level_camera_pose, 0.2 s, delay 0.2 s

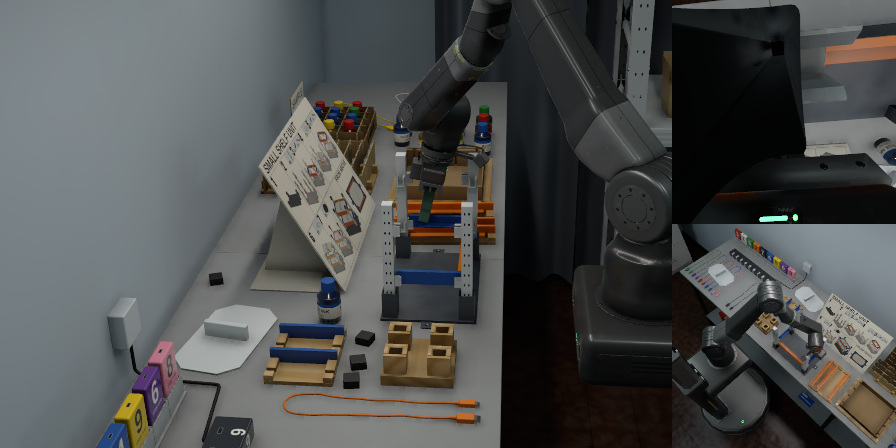R 136 835 1826, -20 98 3, -16 0 -99, 7. Base. Camera 936, -2 42 91, 100 5 0
R534709706480598503484500401007 B500500500

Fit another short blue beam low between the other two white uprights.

R534709706479598503484500401024
